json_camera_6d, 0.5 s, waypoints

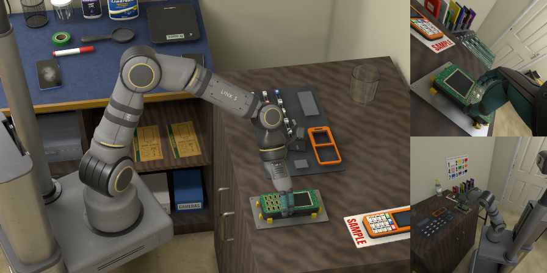R 191 155 1638, 11 70 71, 14 69 -71, 54, tips 11 6 105, 17 72 105, 3 72 105. Base. Camera 1305, -1 -71 -70
{"arm": {"position": [0.191, 0.155, 1.638], "rotation": [0.984, -0.179, 0.018, 0.139, 0.694, -0.706], "gripper": 0.054, "thumb": [0.011, 0.006, 0.105], "index": [0.017, 0.072, 0.105], "middle": [0.003, 0.072, 0.105]}, "base": [0.000, 0.000, 0.000]}

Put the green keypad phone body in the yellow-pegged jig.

{"arm": {"position": [0.192, 0.160, 1.644], "rotation": [0.982, -0.187, -0.001, 0.132, 0.698, -0.704], "gripper": 0.039, "thumb": [0.015, 0.046, 0.094], "index": [0.017, 0.045, 0.099], "middle": [0.003, 0.057, 0.102]}, "base": [0.000, 0.000, 0.000]}
